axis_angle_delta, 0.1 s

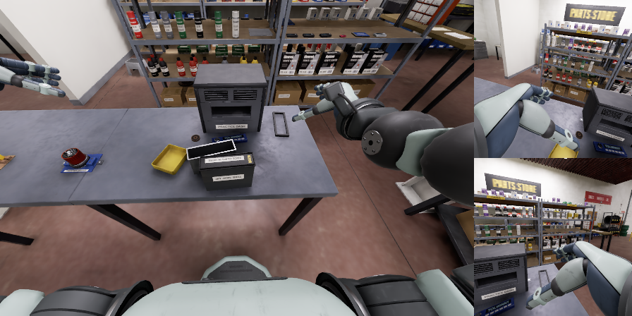R 434 -172 369, 66 47 -59, 71 -66 27, 81, tips 13 -10 103, 18 89 104, 3 90 105, -11 90 102. L 445 352 420, 52 -66 -54, -80 -60 -3, 81, tips 13 10 103, 18 -89 104, 3 -89 105, -11 -90 102. Base. Camera 120 2 574, 62 -2 -78, -4 -100 0

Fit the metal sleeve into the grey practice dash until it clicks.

right position: 0.4 -0.1 -0.2; rotation: 0.22 0.96 -0.17 0.3
left position: 0.4 -0.1 -0.2; rotation: 0.29 0.96 0.01 0.2
base: -1.2 0.6 0.0
